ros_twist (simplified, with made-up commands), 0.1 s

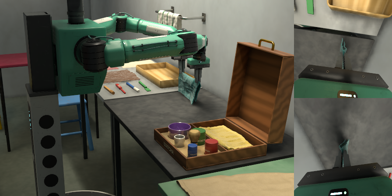R 694 49 133, 0 4 -100, -100 4 0, 4. L 700 259 134, 1 -4 -100, 100 -4 1, 4. Base. Camera -323 -1914 732, 33 89 -30, 94 -35 -1

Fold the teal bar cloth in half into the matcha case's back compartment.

right_twist: {linear: {x: -0.026, y: -0.004, z: 0.114}, angular: {x: 0.01, y: -0.06, z: 0.04}}
right_gripper: {position: 0.001}
left_twist: {linear: {x: -0.027, y: -0.002, z: 0.115}, angular: {x: 0.00, y: -0.05, z: 0.00}}
left_gripper: {position: 0.001}
cmd_vel: {linear: {x: 0.000, y: 0.000}, angular: {z: 0.00}}
